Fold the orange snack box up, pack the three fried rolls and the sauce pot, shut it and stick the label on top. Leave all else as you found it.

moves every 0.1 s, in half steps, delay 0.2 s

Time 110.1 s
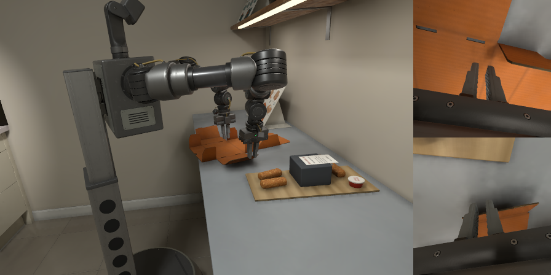C519 R539612505495599516406500467014e542518438 L518617588503600492594500533014e470521625

R499530506500500500536 L500516502500500500540
R497530506 L498518502500500500540
R495530506 L498518502500500500530
R497528508 L498518500
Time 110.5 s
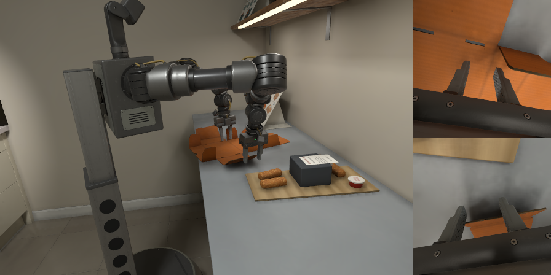C519 R539618506494599516406500466069e542522440 L518620589503600492594500534055e471523625

R495524512 L500520500
R492506521 L500520500
R489490533 L500520502
R484494551
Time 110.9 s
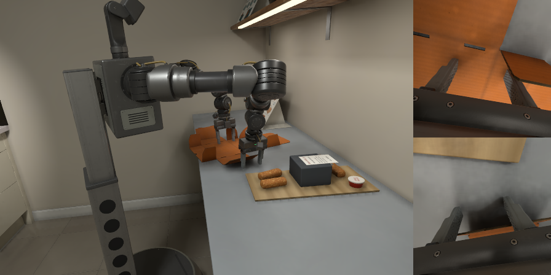C519 R539623507494599516406500466070e543525442 L518623589503600492594500534078e471525624

R481508563e507502561
R483512557500500502500
R489506539
R494498522
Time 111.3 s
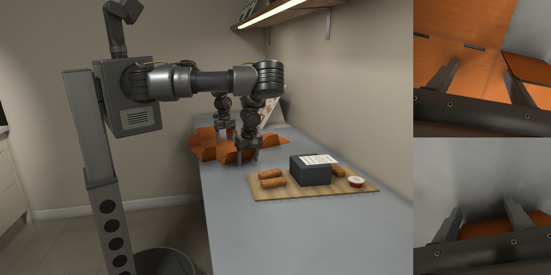C519 R534623518495599516406500466070e544526454 L518623589503600493594500534078e471525624

R499492510
R499480510
R499468512
R496458518
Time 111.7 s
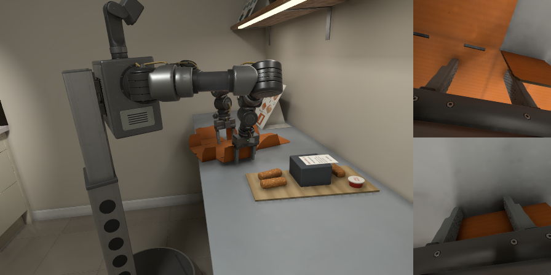C519 R533622521494599516406500466070e544525457 L518623589503600493594500534078e471525624

R494452526
R491450535
R488454545
R483462555
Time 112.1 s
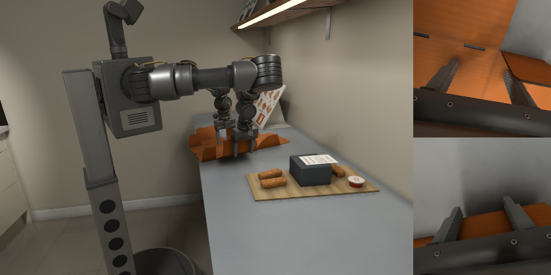C519 R532613525494598516406500466070e544519460 L518623589503600493594500534078e471525624

R483470563 L500520502
R480484569e492484568
R478496572
R478508568
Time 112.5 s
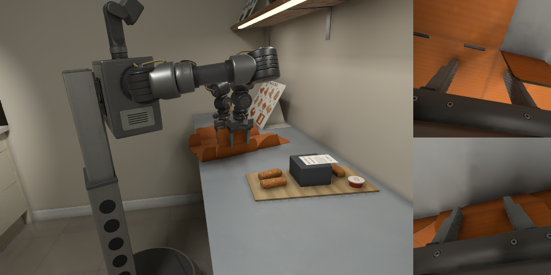C519 R528605536494599516406500466070e543515471 L518623589503600493594500534078e471525624

R481518561
R490518541
R494506522
R486468501
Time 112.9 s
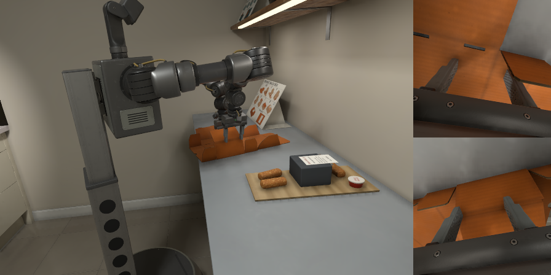C519 R523607549494599516406500466070e541517483 L518623589503600492594500534078e471525624

R471430489
R451416488e495436492
R434428492e489442507
R419456507498498498500e483462539
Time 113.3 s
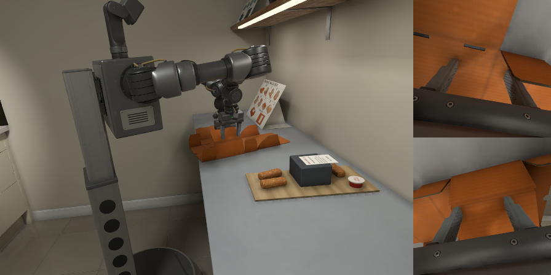C519 R518598548494598517406500466070e540509482 L518623589503600493594500534078e471525624

R412488520496500498500e474478568
R411516534492500495500e466496595
R414532541492500495500e454512608
R414542545493500493500
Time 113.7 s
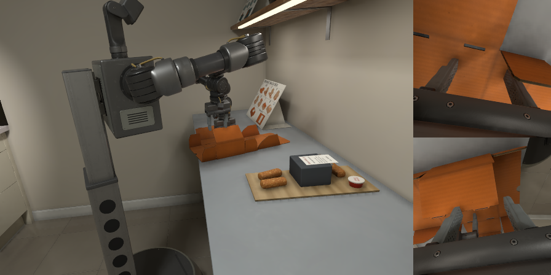C519 R501590550496599515406502466070e535503495 L518623589503600493594500534078e471525624

R420544545493500493500
R432554546491500493500
R444566549491500493500
R459578553491500493500
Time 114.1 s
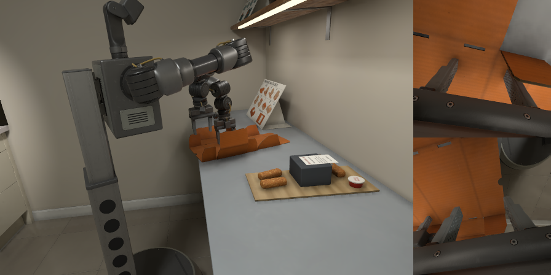C519 R484599559501600510406504466070e523509517 L518623589503600492594500534078e471525624

R476580548490500495500
R491552531
R499520512
R504502502500500500500
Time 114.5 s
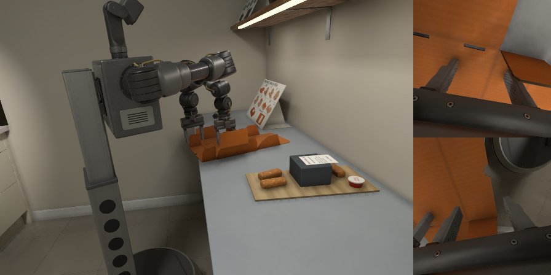C519 R475614569505600502406506466070e512520531 L518623589503600492594500534078e471525624

hold
hold
R506516503503500494500
R510530505505500488500
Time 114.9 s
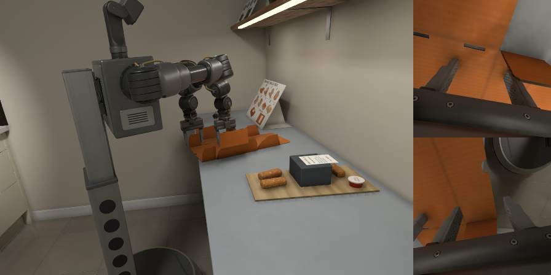C519 R475615569506600502406506466070e512520531 L518623589503600492594500534078e471525624

R510538505505500488500e483518515
R508534505503502492500e485516513
R508530503
R508522503500500500500
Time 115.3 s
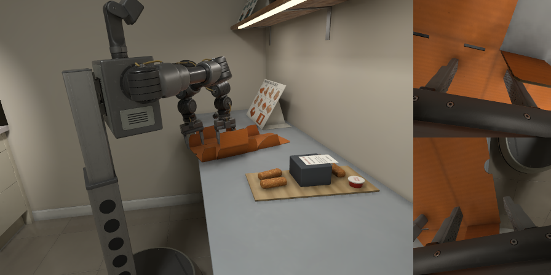C519 R476620570512599505407513466070e509523534 L518623589503600492594500534078e471525624

R514512505
R519504508
R517498508
R510490503
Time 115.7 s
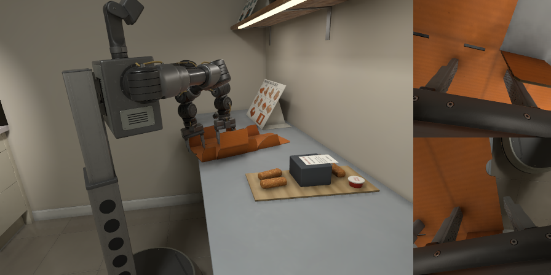C519 R478624570513599505407514467070e509525533 L518623589503600492594500534078e471525624

R510476503
R514464505
R521456508503500506500
R531454511507500513500
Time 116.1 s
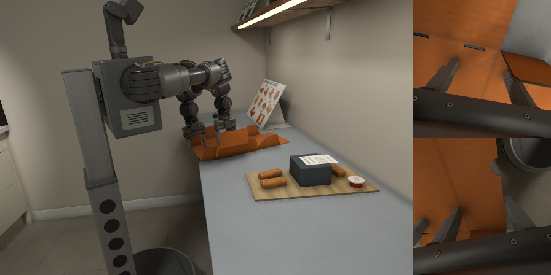C519 R479621571513599505407513466070e511522532 L518623589503600492594500534078e471525624

R537460513513500517500
R539472513515500515500
R537486513513500515500
R531496513511500515500
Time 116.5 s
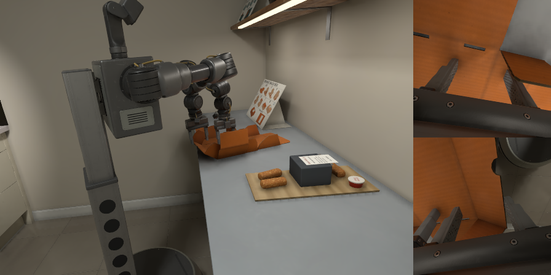C519 R483612572503599510406506467071e520518523 L518623589503600492594500534078e471525624

R523502508507500509500
hold
L500520500498500500500
hold
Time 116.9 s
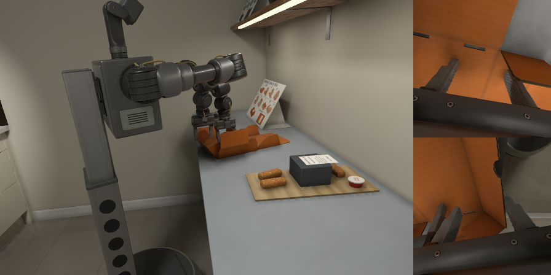C519 R487610573494598517406500466070e525520517 L518623589503600493594500534078e471525624

hold
R508502505500500500460
R508500505500500500460
R508500503500500500460
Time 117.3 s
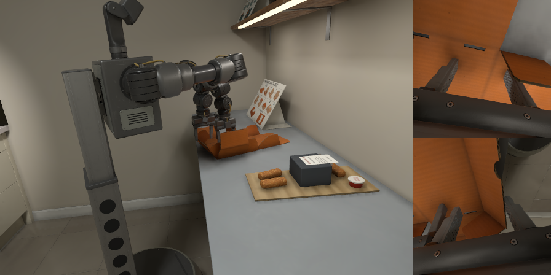C519 R487610573494598517406500466070e525520517 L518623589503600492594500534078e471525624

R508500503500500498460
R508500503500500498464e498492502 L500514500
R508500503500500500500e498490502 L502504502498500500500
L511480507490504497500
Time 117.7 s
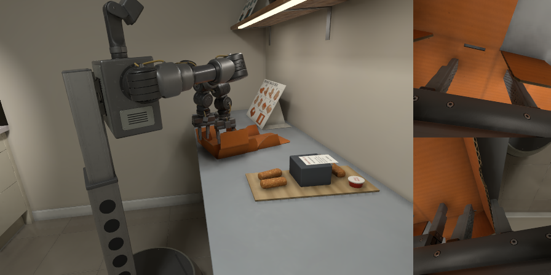C519 R487610574494598516406500466015e525519517 L518623589503600492594500534078e471525624

L527456514484506495500
R498502500 L542448522486506495500
R496504500 L552456529
R498504498 L541474540
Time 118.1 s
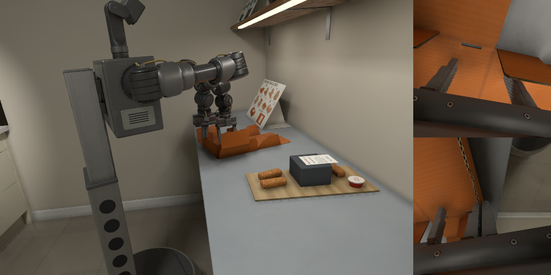C519 R489610574494598516406500466002e525518517 L522618591505599485595500532078e469522627

R500506498 L524486552
L503496552
L490502541
L484512519
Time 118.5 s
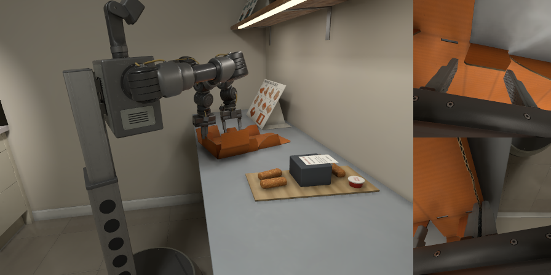C519 R488610574494598517406500466002e525518517 L529613600505599484595500531078e469520627

L482520502
L480514494498502500500
L478502494498504500500e488494519
L472488496494514499500e484478521
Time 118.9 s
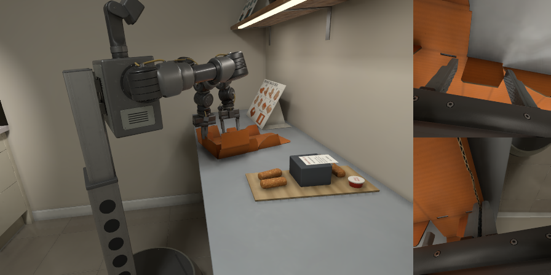C519 R488610574494598517406500466002e525518517 L526615603506599484595500531079e467521631

L468476497492526501500e482478525
L460468497488530501500e473476532
L453468492484530503500
L447470489481528508500
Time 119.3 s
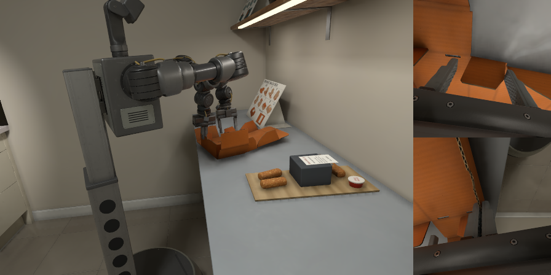C519 R488610574493598516406499465002e525518516 L521611603506598479598498519079e462517636

L443478487483524515500
L439488481494514522500
L440500475506498523500
L441514467514478519500
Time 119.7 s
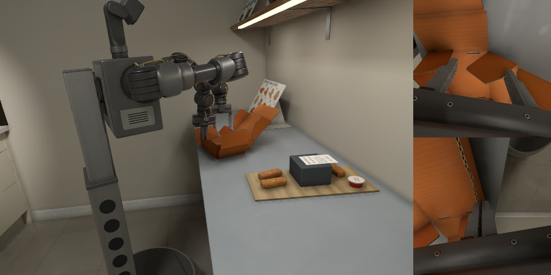C519 R488610574493598516406499465002e525518516 L511604601497595469600504503079e458513640

L445526465519462512500
L462532475518460496500
L483530488514468483500
L494524497507482487500e487510515
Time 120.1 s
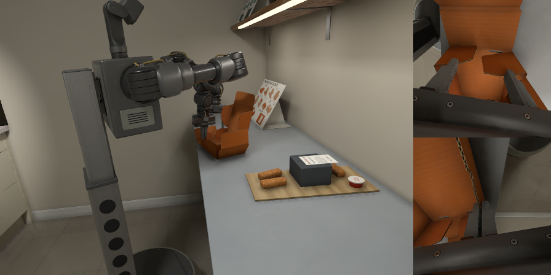C519 R487610573493598516406500465002e525518517 L501604594496597478597509521078e456514642

hold
hold
hold
hold
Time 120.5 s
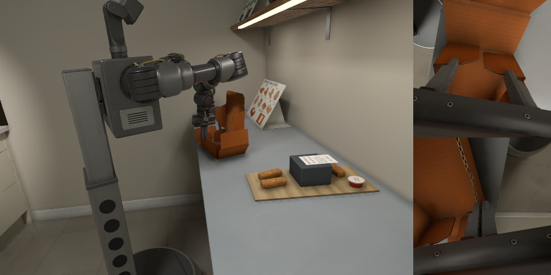C519 R488610573493598516406499465002e525518516 L500606593508598482595498531078e454514645

R506492503501502494540
R504476502503502490540
R502462502505502490540
R502452496505500488540 L496516500
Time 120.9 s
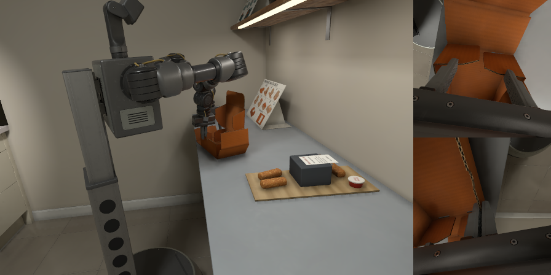C519 R488609574496599517406502465006e525517517 L501606594507598482595499532077e454514644

R518438481508502479540
R539416471513506467540
R549400468513508461540e477384488
R551396468511508461536e457364490
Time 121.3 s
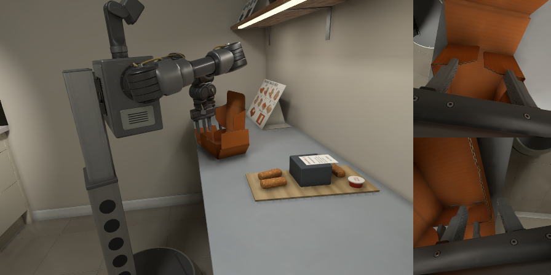C519 R491595570511597523407518467064e524505516 L501606594507598482595499531077e454514644

R548394474507506460500e434356494
R546392484503504462500e422366495
R547390490499504462500e412374492
R552394498497504464500e415396489
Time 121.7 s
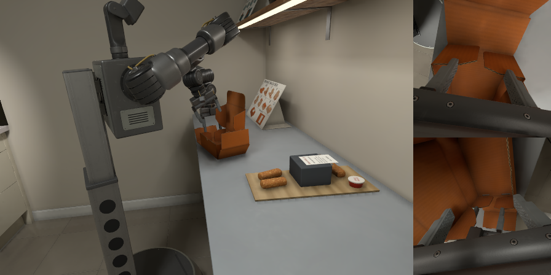C519 R501573565538588528415545473100e512477514 L501606594507598482595499531078e454514644

R571422512494504471500e453440484
R592454526494502481500e495484486
R603496535493500491500e529520494
R599526537494500495500
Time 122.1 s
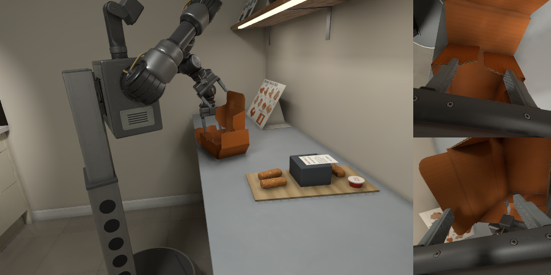C519 R515556567556579525425561473100e502463511 L500606593507598482595499532077e454514644

R574542528
R546544520e533550513
R521530510e524534506 L496516500500500502500
R508514503500500500500
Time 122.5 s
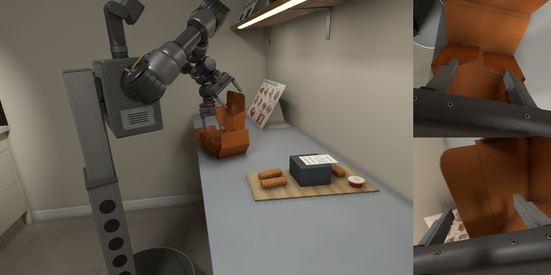C519 R530562572557579522427562472100e509471512 L501606594507598482595499532078e454514644

R502504502
R500502502
hold
hold
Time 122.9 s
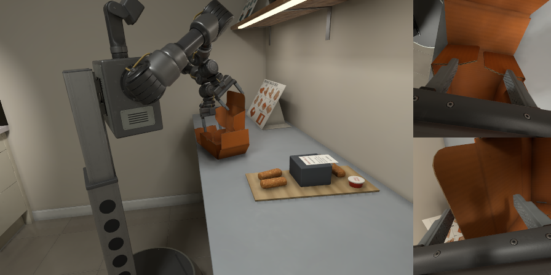C519 R531564573558579522427562472100e511473513 L500606594507598482595499532077e454514644

hold
R504502502
hold
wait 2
R500502500500500500460
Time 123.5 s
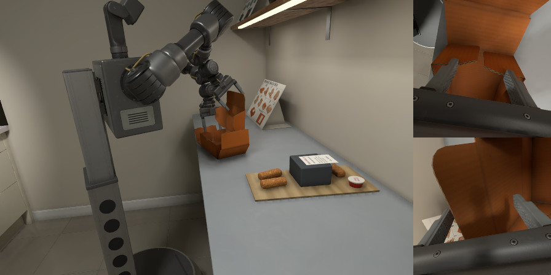C519 R531564573558579522427562472100e511474513 L500606594507598482595499532077e454514644

R498504500500500500460
R496506500500500500460
R496506500500500500460
R494508499500500502460
R500514502500500500460
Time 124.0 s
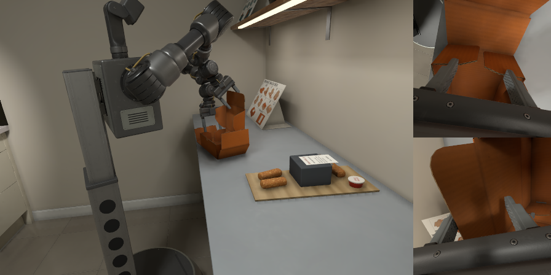C519 R531564573558578523427562472059e511473513 L500606594507598482595499532077e454514644

R527522510505500488500
R554532521508500475500
R568540526511500469500
R570546528513500469500
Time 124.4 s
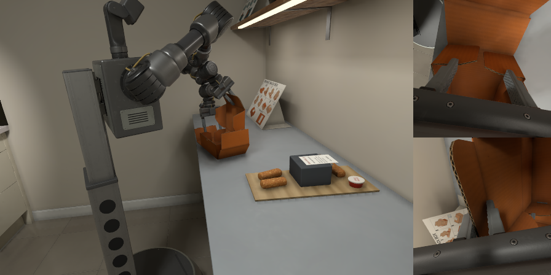C519 R533566574562575524430566473013e511477516 L500606594507598482595499532078e454514644

R566550526513500471500e515578533 L496516500
R560556523510500473500e520588528
R554562521510500475500e524600522
R537550515508500483500e517576514
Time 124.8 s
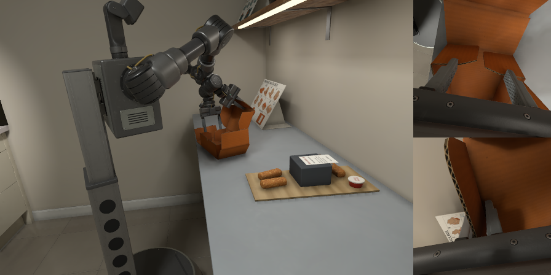C519 R546574579576559529445581479012e513491522 L501606594508598482595499532078e454514644

Re507538507
hold
hold
hold
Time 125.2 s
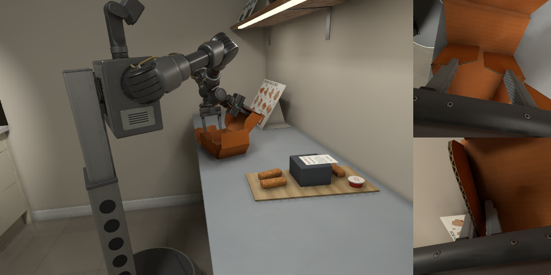C519 R553581581581550532454587482012e515501524 L501606594507598482595499532078e454514644

R502502502 L502502502500500500500
hold
L502502500
hold
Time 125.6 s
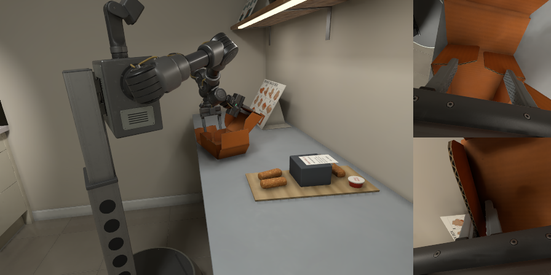C519 R553581581581549532454587482012e515501524 L501605594508598482595499532078e454514645

hold
hold
R502516502500500498500 L496514500500500504500
R506526503501500494500e503534506 L492522497
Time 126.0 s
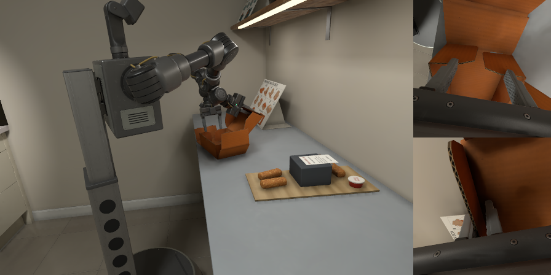C519 R553581581581549532454587482012e515500524 L501605594508598482595498532078e454514645

R504526502e506534505 L492524499
R500518502500500500500
hold
hold
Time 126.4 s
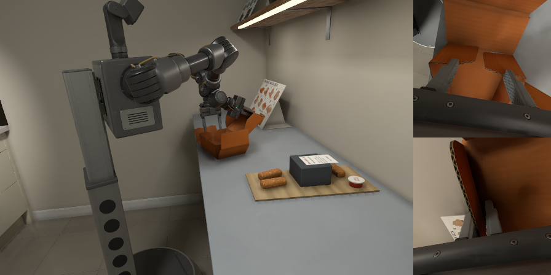C519 R554584581583546532457589483012e516505525 L501606593507598481595499532077e454514645

R479480492490500527516
R457450484480500550500 L496524500502500502500
R444432479477500562500 L496522500
R440434479479500558500e509416441
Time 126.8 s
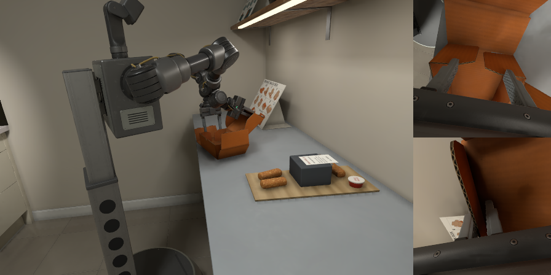C519 R552580580577556529448583480013e519497519 L501606594507598481595500531077e454514645

R440424479484498543500e486406457
R438418477490496525500e473408466
R445430459495490512500
R457452438499480508500
